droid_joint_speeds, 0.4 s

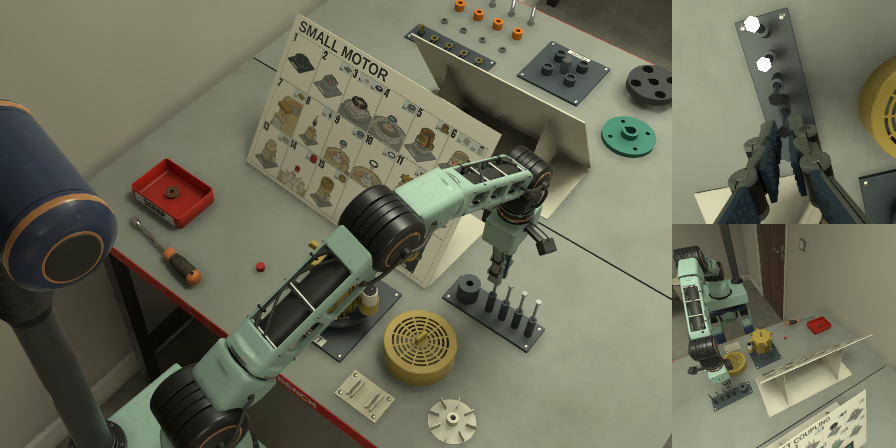R joints 11 53 7 64 -6 63 81, 659 -86 137, 0 0 -100, -100 -8 0, 9. Torso joints 428. Base. Camera -235 -498 1458, 45 42 -78, 69 -72 1

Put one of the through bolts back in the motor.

[0.00, -0.05, 0.00, -0.01, 0.01, 0.06, 0.00, 1.00, 0.000, 0.000, 0.000, 0.000]
